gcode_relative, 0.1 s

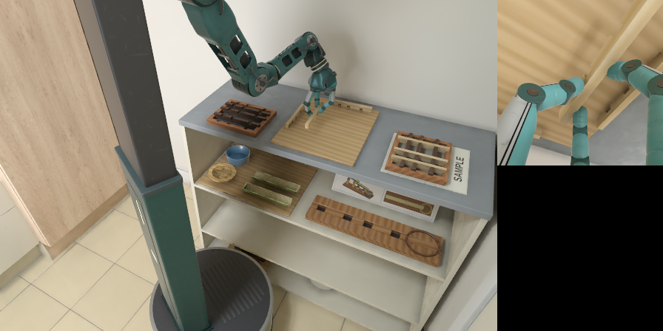R 535 31 78, 1 0 -100, -48 88 -1, 37, tips 0 -4 151, 33 19 153, -33 19 153. Base. Camera -279 -787 756, 40 65 -64, 84 -54 -2

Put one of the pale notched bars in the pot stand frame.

G91 G1 X-17.2 Y19.3 Z0.0 A0.0 B0.0 C0.0 S22.8
